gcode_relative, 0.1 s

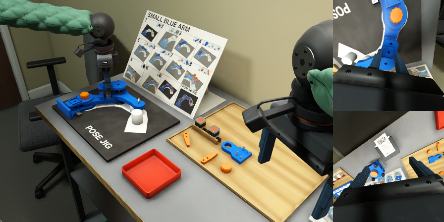R 526 -330 299, 0 0 -100, 32 95 0, 110. L 668 414 101, 0 0 -100, 53 85 0, 34. Base. Camera 160 -435 663, 56 59 -58, 73 -68 1

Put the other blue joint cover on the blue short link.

T2 G91 G1 X0.3 Y-0.4 Z0.3 A0.0 B0.0 C0.0 S0.0
